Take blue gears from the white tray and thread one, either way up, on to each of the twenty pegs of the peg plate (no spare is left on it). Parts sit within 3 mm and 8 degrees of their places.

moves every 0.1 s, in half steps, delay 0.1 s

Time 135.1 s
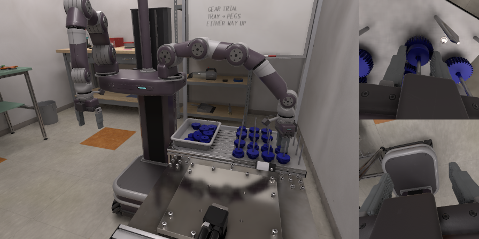C523 R398602473500600500406500534094e399479495 L614627458504600500492500400042e562524481

L485400504
L456412508499490503500
L424438515499480503500
L400468521499476503500
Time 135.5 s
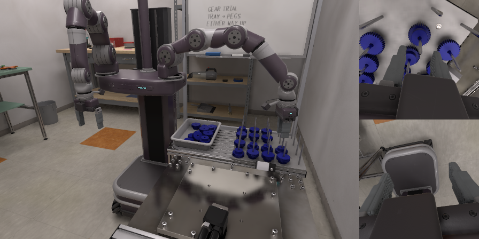C523 R398602473500600500406500534094e399479495 L610609459505600499494500400042e559506482

L390486523502474504500
L386496523500474504500
L386498523500474504503
L386498523500474504500
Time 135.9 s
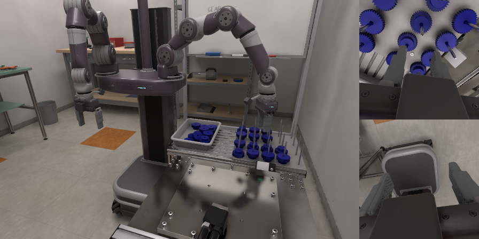C523 R398602473500600500406500534094e399479495 L589605463504600500512499401042e550491483

L386498523500474504500
L386498523500474504500
L387498525499474503500
L387498525499474503500
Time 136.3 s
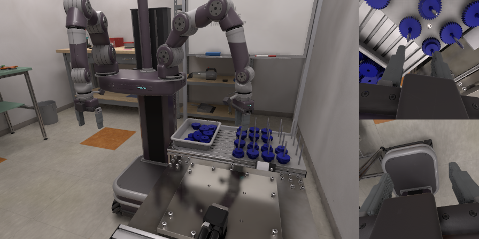C523 R398602473500600500406500534094e399479495 L566604468503600500531499405045e541483482

L386498523500474504500
L386498523500474504500
L390498523500474504500e449488494
Re500498496 L410500519501480502500e448494501
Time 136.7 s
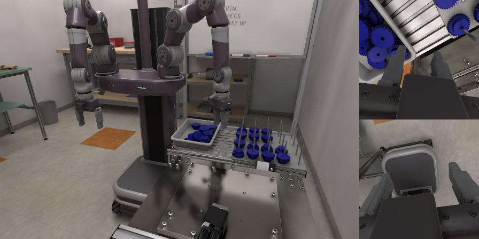C523 R398602473500600500406500534094e399479495 L543604472501600500548499412045e531478481

L433500516501486502500e455500502
Re498500496 L462498508501492502500e471500504
hold
L498498501
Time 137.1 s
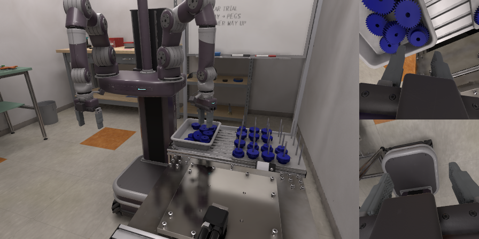C523 R398602473500600500406500534094e399479495 L529604475500600500558499418045e523477481

L501498502500500500500
hold
Re501500502 L498502501e512502486
L498518501e523516477
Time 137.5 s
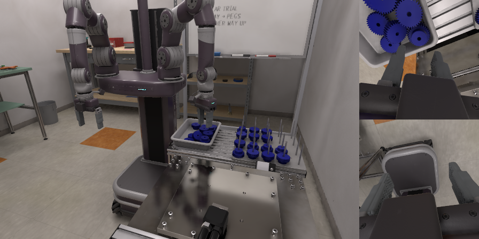C523 R398602473500600500406500534094e399479495 L529604475500600500558500418045e522477482

Re501500502 L501538502e533536466
L501554502e535552470
L501556502e532556469
L501548502
